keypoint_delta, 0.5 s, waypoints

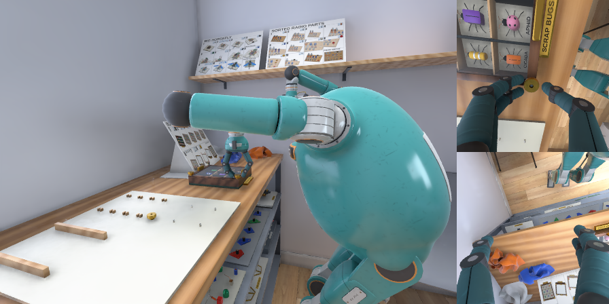R 323 54 1183, 0 100 0, -52 0 -86, 126, tips 0 -75 146, 12 74 147, -12 74 147. L 29 237 850, 1 100 1, 96 -1 -29, 28, tips 0 23 145, 12 -22 147, -12 -22 146. Base. Camera 299, -1 17 98, 100 3 0

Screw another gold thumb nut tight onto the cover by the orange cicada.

R500500500500499500500499500 L500500501487500549510500455t500499500i500500500m500500500 B500500500
